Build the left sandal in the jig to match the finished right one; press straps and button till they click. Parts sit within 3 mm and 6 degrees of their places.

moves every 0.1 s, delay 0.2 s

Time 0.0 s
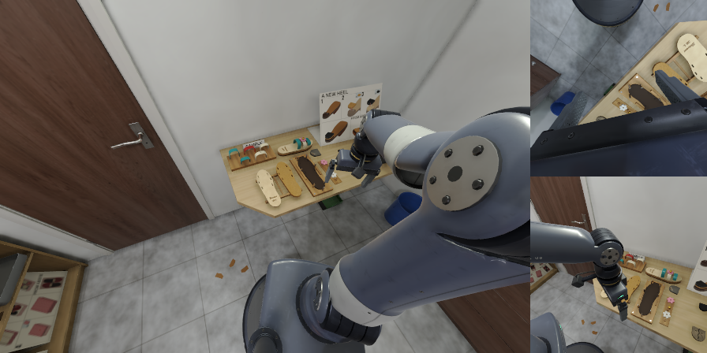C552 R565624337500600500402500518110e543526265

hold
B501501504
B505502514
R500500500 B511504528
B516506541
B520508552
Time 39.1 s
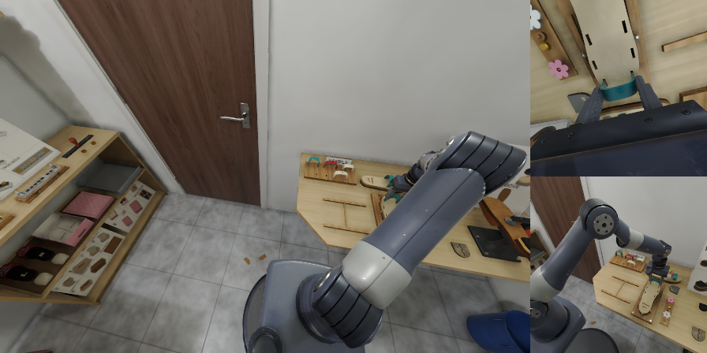C552 R641674350500600500402500520053e592563304

R499511499
R500511500
R500509500
R500507500
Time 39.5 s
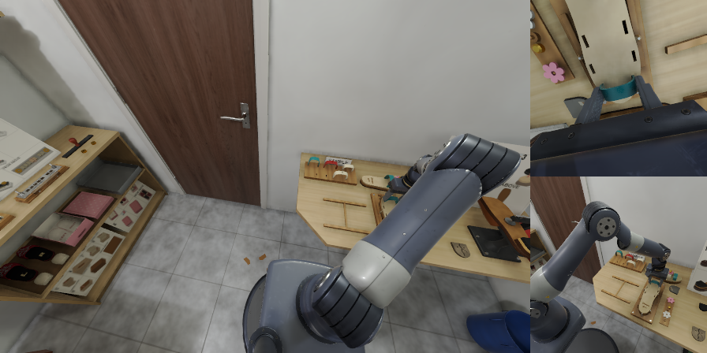C552 R641678350500600500402500520053e593566305

R500509499501500500500
R500511499
hold
hold
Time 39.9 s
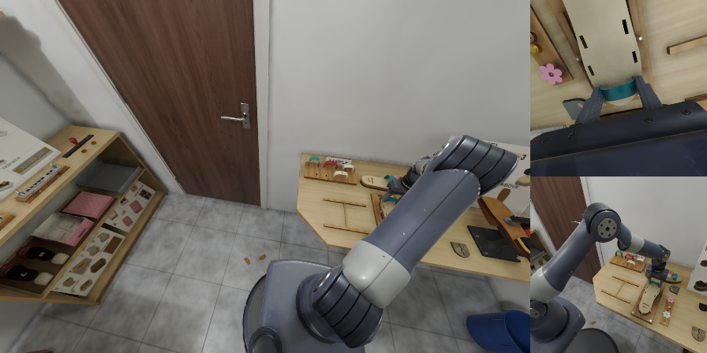C552 R641679350500600501402500520053e594566305

R499506500
R499503500
R499499500
R500496500
R500495500
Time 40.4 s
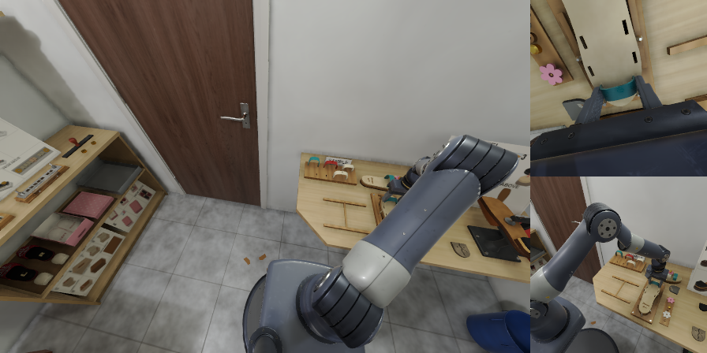C552 R641679350500600501402500520053e593566305

hold
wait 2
R499501500
R499503500500500500512
R500503500
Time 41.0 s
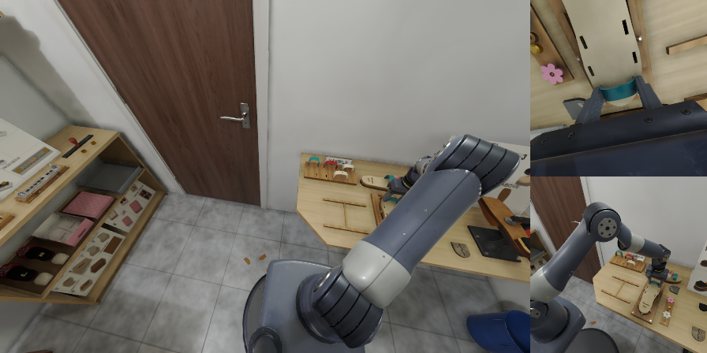C552 R641678350500600500402500520053e593565305

hold
hold
hold
hold
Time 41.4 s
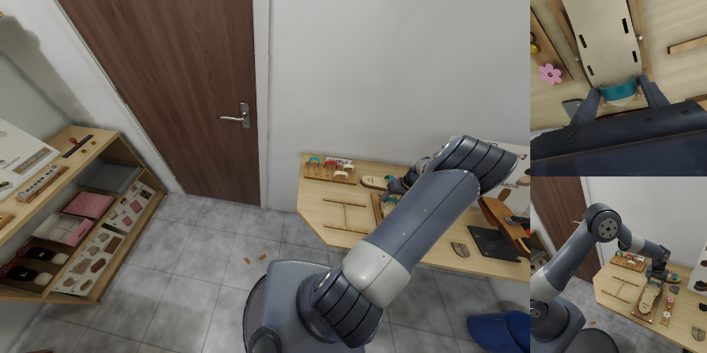C552 R641679350500600500402500520065e594566305

R499493499
R498486500
R493475505
R485468511500500500504
R475474521
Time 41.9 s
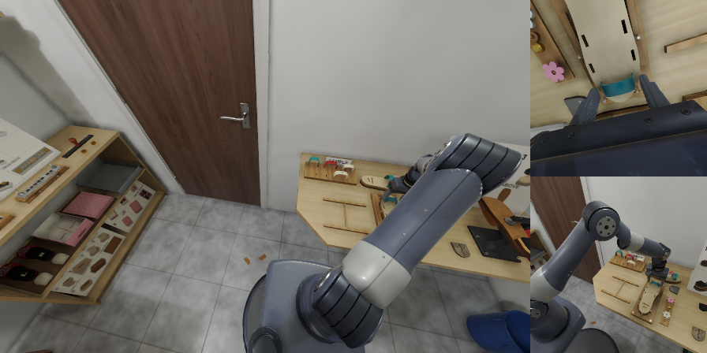C552 R640674351500600500402500520065e591563304

R465485529500500500504
R460494533
R460498533500499500503
R459500534
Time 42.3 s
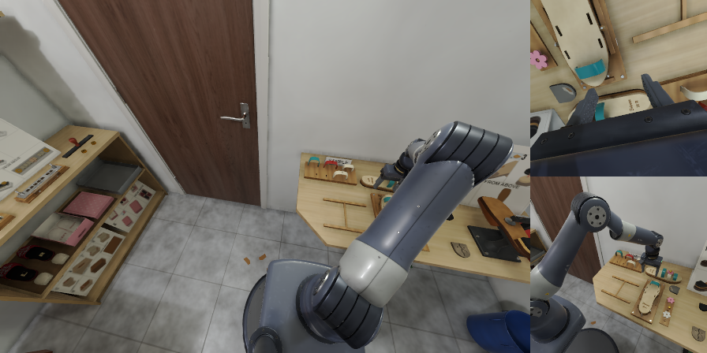C552 R626666362500600500402500520071e583559308

R460500534500500500503
R460499534
R461500533500499500503
R463502530
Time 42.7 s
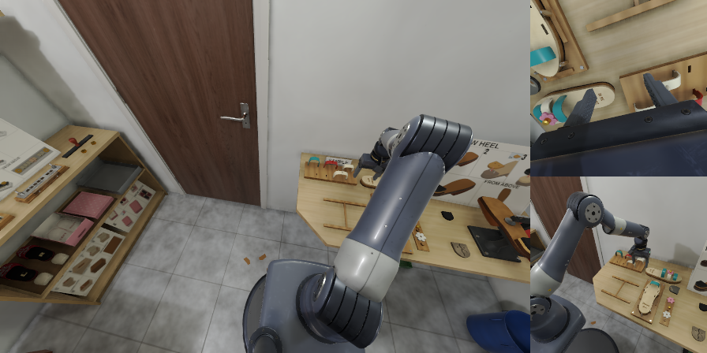C552 R609666378501600500402501520077e574561316

R468504526
R481508516
R493510506
R499507500
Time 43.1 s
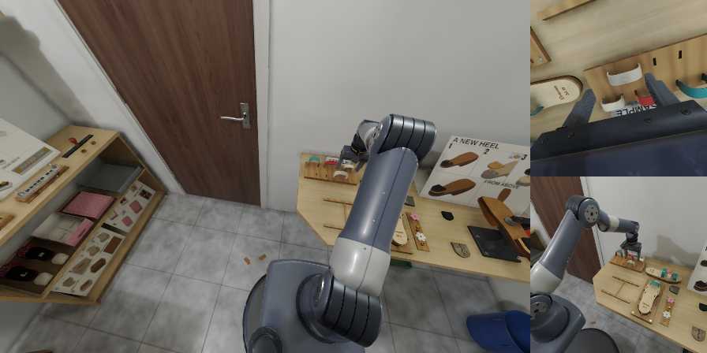C552 R596668389501600500402501519080e568565322

hold
hold
hold
hold
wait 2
